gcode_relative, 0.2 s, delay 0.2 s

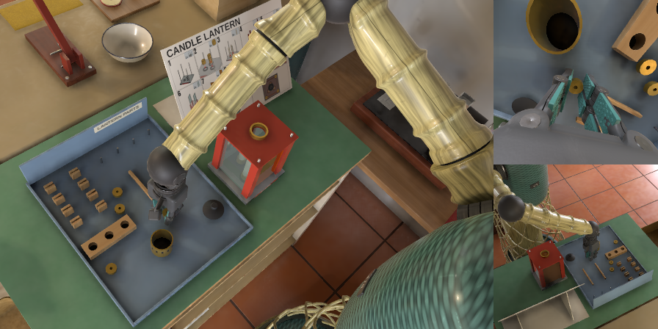R 657 46 39, 0 0 -100, 100 4 0, 21. Base. Camera 356 394 1056, 19 -50 -85, -79 -59 17

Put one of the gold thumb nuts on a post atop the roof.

G91 G1 X0.0 Y-0.3 Z5.4 A0.0 B0.0 C0.0 S11.2
